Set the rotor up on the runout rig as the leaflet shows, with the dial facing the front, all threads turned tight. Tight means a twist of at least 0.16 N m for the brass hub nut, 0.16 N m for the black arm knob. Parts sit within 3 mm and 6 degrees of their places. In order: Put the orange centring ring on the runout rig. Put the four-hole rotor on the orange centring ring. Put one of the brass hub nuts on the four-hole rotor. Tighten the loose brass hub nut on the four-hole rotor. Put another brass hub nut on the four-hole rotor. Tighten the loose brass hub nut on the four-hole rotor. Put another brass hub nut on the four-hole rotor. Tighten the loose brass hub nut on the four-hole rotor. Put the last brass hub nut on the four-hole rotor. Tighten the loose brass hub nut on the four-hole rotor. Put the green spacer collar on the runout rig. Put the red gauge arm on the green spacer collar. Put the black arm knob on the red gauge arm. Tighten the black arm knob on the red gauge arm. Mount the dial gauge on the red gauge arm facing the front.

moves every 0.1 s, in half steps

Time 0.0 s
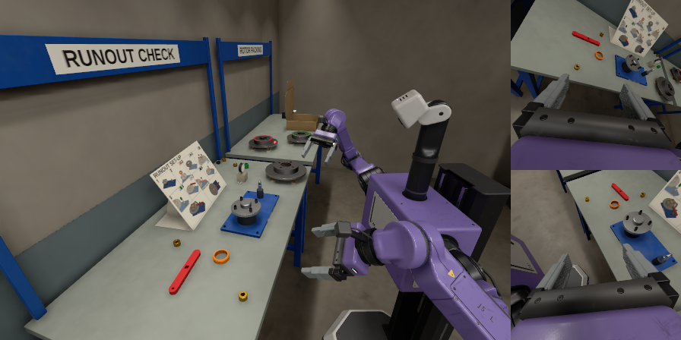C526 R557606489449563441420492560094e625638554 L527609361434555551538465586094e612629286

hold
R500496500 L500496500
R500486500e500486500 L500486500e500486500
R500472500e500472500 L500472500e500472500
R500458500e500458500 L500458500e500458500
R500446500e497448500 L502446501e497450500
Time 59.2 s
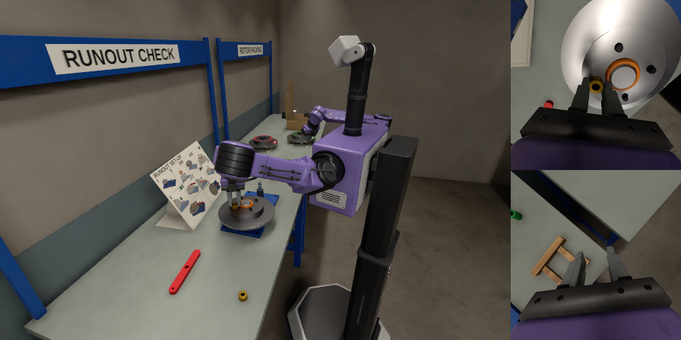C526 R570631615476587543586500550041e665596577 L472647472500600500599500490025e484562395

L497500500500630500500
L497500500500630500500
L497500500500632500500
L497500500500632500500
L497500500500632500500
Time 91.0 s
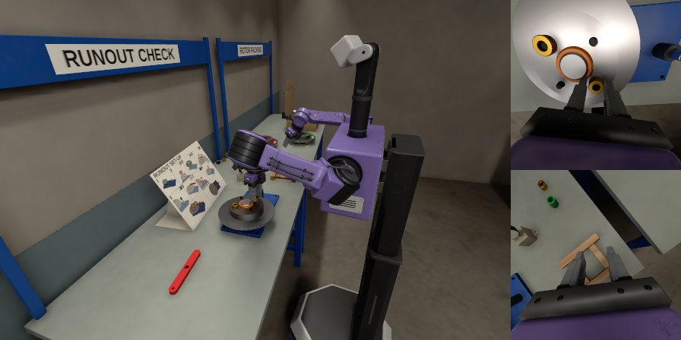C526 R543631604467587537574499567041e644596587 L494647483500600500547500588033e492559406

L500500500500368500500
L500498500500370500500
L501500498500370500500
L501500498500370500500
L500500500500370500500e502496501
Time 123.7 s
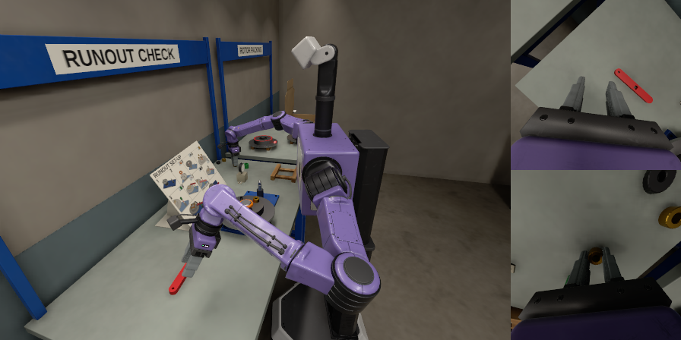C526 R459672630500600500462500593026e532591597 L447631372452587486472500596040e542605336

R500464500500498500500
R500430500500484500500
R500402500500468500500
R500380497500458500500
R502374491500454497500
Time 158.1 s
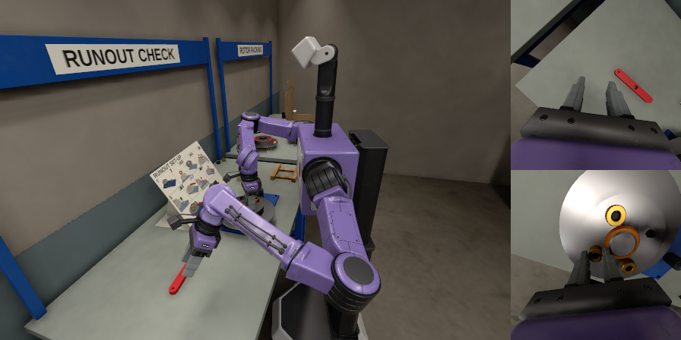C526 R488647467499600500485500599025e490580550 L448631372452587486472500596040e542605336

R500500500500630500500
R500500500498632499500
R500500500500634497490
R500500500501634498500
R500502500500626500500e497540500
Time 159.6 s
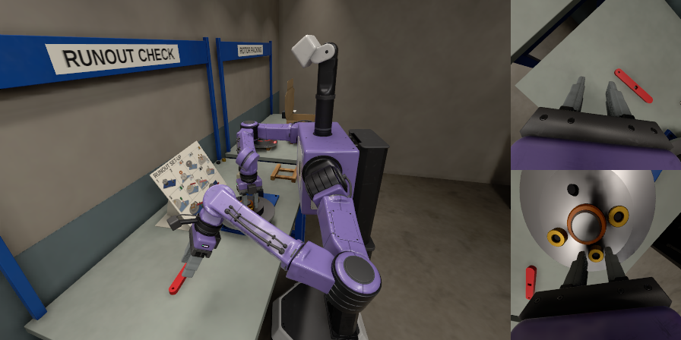C526 R488647467499600500595501530034e489590550 L447631372452587486472500596040e542605336

R502476501
R497460516500498500512
R490450539503496503500
R483454572503492505500
R478470602505488510500
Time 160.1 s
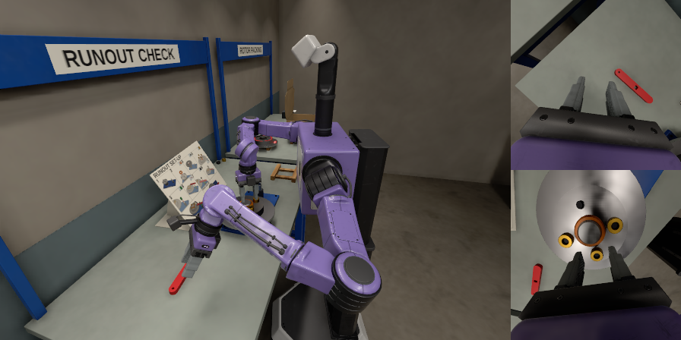C526 R487639473498600501595502532046e492585556 L447631372452587486472500596040e542605336

R475486624506486511500
R473496632508486512500
R470498633509486511500
R472500631509484511500
R472500631509484511500
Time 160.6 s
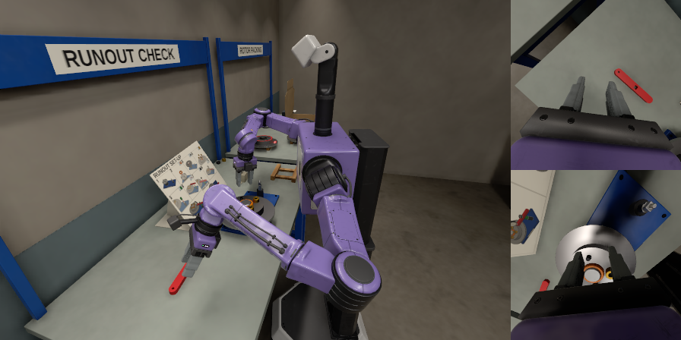C526 R481637502489599505590508543046e508581580 L447631372452587486472500596040e542605336

R472500631511484512500
R473500632512486510500
R473500632512486510500
R470500633512486510500
R470500633512484510500
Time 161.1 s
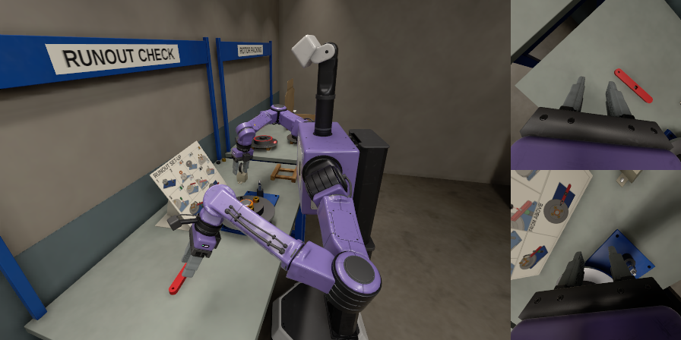C526 R474637532479597510583512554046e531581596 L448631372452587486472500596040e542605336

R470500633512484510500
R472500634512486510500
R472500634512486510500
R472500631512486510500
R470498633512486510500
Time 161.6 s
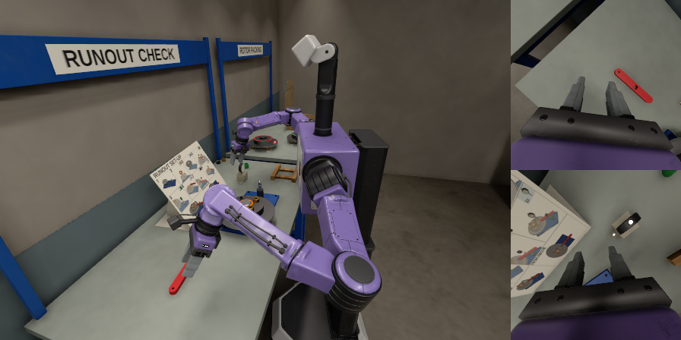C526 R467637562470594515575514565046e552587602 L448631372452587486472500596040e542605336

R470498633512486510500
R472500634513486509500
R472504634513486509500
R473508632515486510500
R472514631515486510500
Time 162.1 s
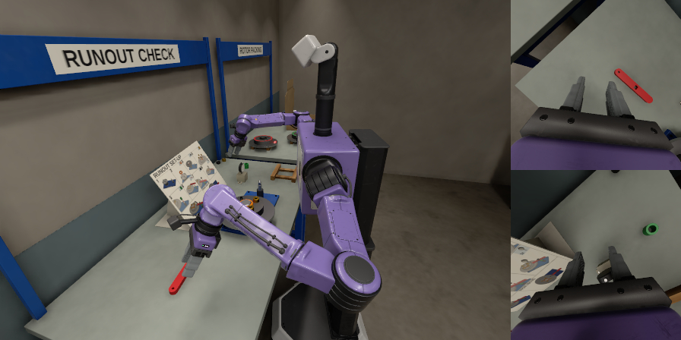C526 R461637592461590519566512574046e563592603 L448631372452587486472500596040e542605336

R473522630515486510500
R473532627513488509500
R474540625513488509500
R474548623515488510500
R476556619515486510500
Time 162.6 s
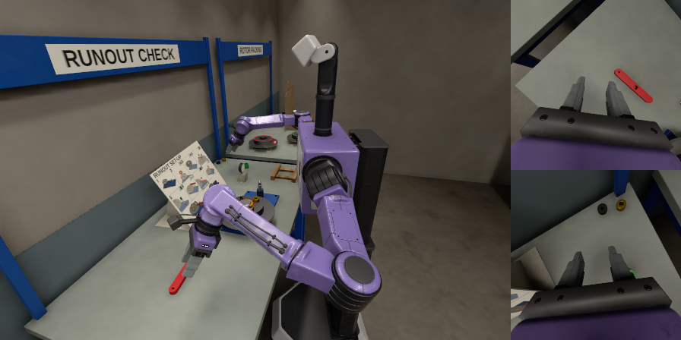C526 R454644620453585524557509582046e564593603 L448631372452587486472500596040e542605336

R477564615516486509500
R477568609516488509500
R478570602516488509500
R481562587516490509500
R486546565512492508500
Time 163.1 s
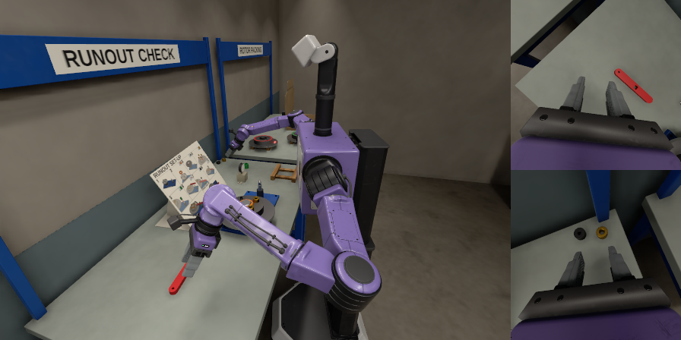C526 R449659644445579528548503588046e555592603 L447631372452587486472500596040e542605336

R492526540509494505500
R496512520
R499504507
hold
hold
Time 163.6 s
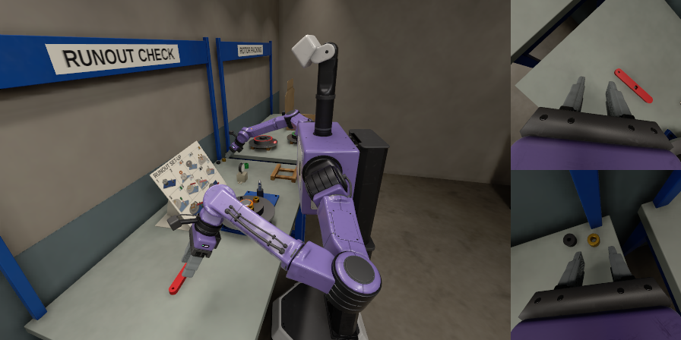C526 R448663650443577529546500589046e551592602 L448631372452587486472500596040e542605336

R492504501
R483510501e480506499 Le500498500
R472518508
R464528514500502500500
R459532520
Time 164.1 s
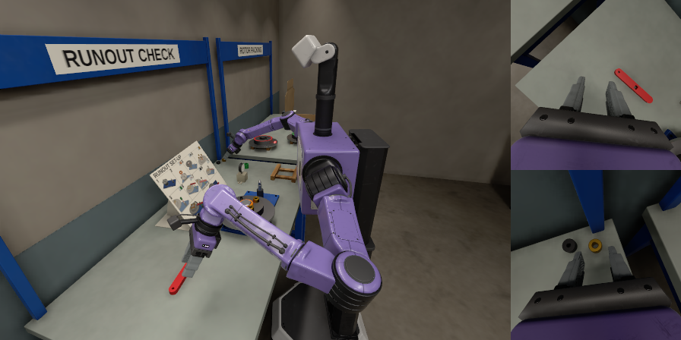C526 R442667651443577530546500589046e545593601 L448631372452587486472500596040e542604336

R459532520
R466526518
R475518513
R488510508
hold
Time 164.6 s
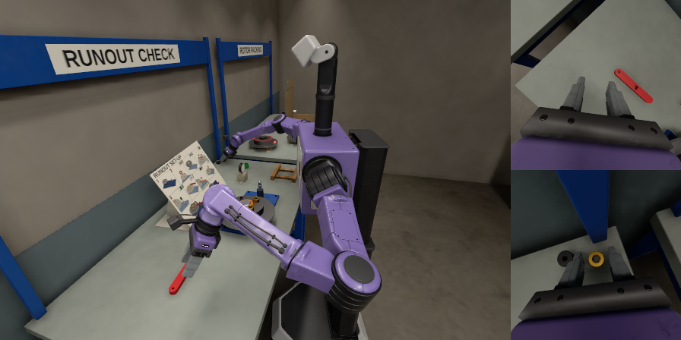C526 R436672655443577530547500588046e534597598 L447631372452587486472500596040e542604336

R499500502
hold
hold
R500500500501500498471
hold
R500500500500500500500
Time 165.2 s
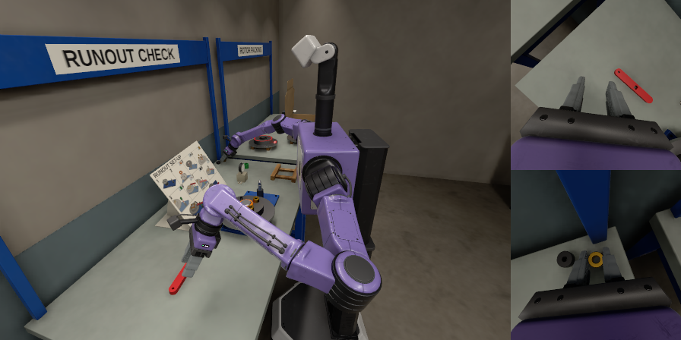C526 R436672655443577530547499588027e533597598 L448631372452587486472500596040e542604336

hold
hold
hold
R511490494
R523482488
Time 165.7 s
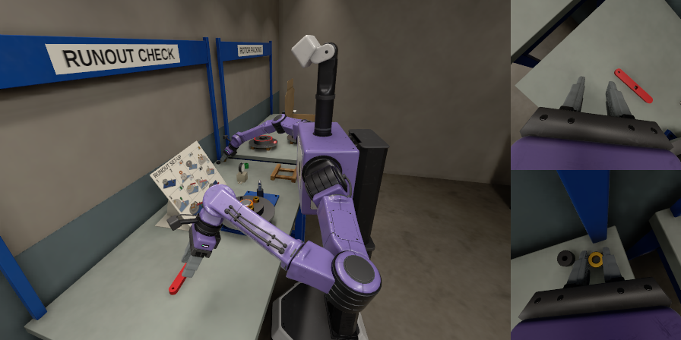C526 R437671654443577530547500588026e534596598 L447631372452587486472500596040e542604336

R541468480
R555462470
R569466459
R576480455
R565494461
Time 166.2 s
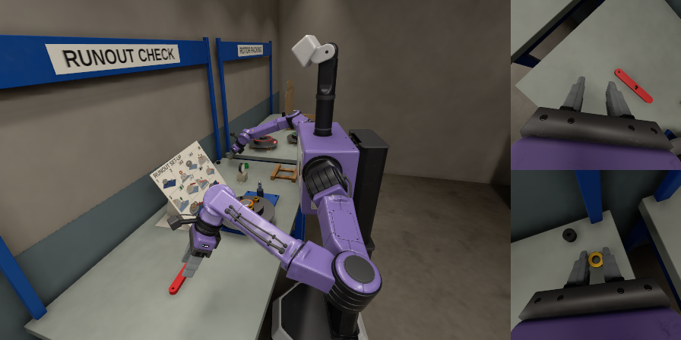C526 R451665647443576531547500588026e554593603 L448631372452587486472500596040e542604336

R546504471
R523512483
R509518492
R501524498
R500526500
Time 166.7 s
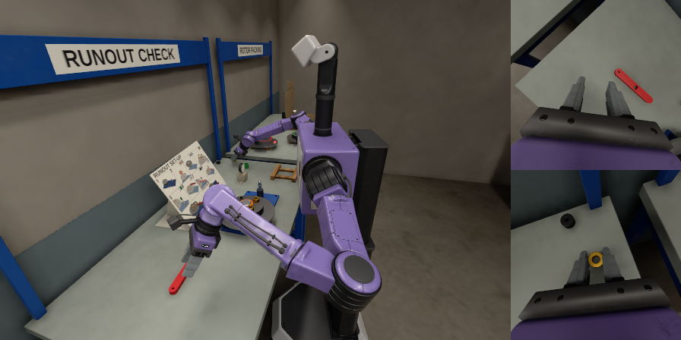C526 R455668644443577530547500588026e561594603 L447631372452587486472500596040e542604336

R500524500
R503520500
R501512498
hold
hold
hold
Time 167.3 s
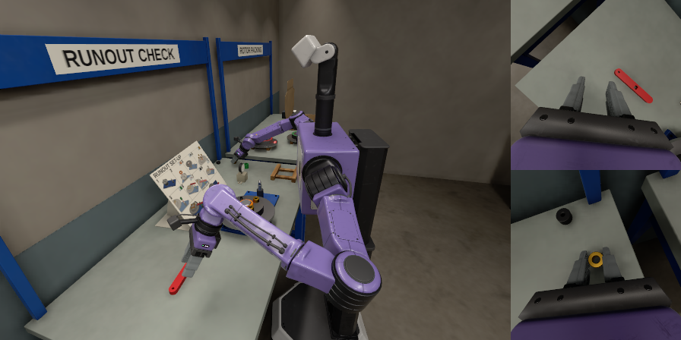C526 R456672644443577530547500588026e559594603 L448631372452587486472500596040e542604336

R500500500500500500520
hold
hold
hold
R503496500
R504486498
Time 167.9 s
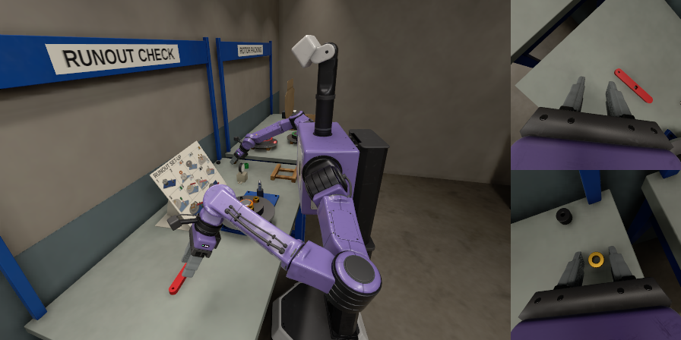C526 R456672644443577530547500588046e559594603 L448631372452587486472500596040e542604336

R510472495
R516458490
R518456492
R514462493
R508476497
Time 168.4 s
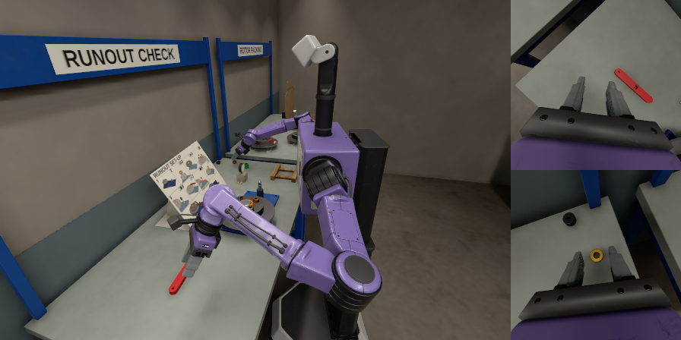C526 R459663642443576530547500588046e566595602 L448631372452587486472500596040e542604336

hold
R500496500
hold
hold
hold
B504500497
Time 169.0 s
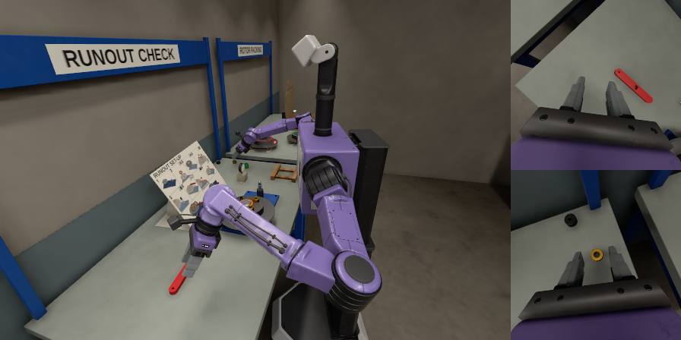C526 R459662642443577530547500588046e567595602 L448631372452587486472500596040e542604336

B516500489
B530500481
B537499479
B532500482
B518500491
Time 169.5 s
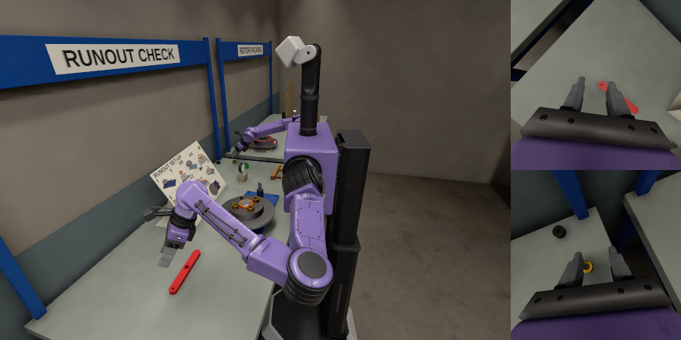C526 R456663651446577534553500585046e563595604 L426631383452587489478500598040e520604340

hold
hold
hold
hold
hold
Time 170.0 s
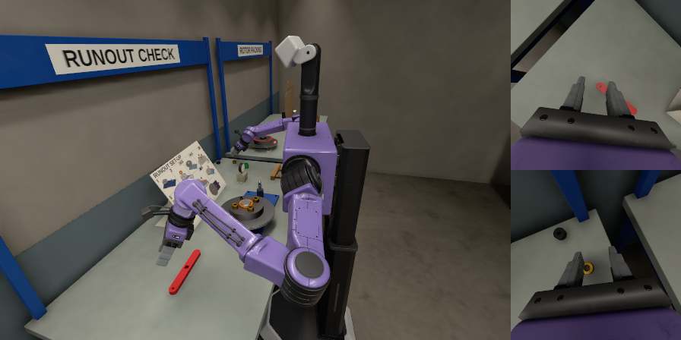C526 R457662651445576534553500585046e561595604 L427631383451587489478500598040e519604340

hold
hold
hold
hold
R497502500
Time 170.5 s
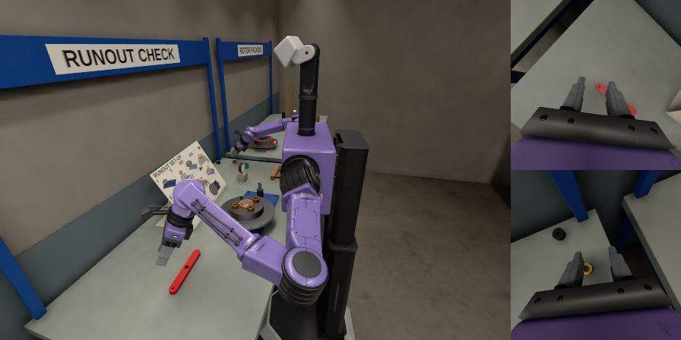C526 R457662651445577534553500585046e562595604 L427631383451587489478500598040e518604341

hold
R501500498500498494500
R502500494497490482500
R501500490495482469500
R497500485494478464500
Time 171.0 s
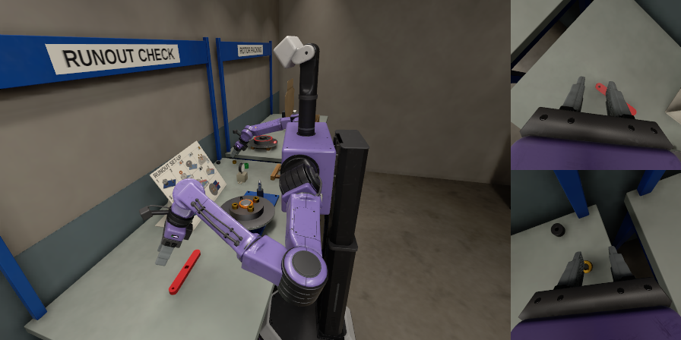C526 R457662650451582530548496588046e559594605 L427631383451587489478500598040e518604341

R497500485493476462500
R499500483492476464500
R500500484489476464500
R502500483489476464500
R500498484487474463500
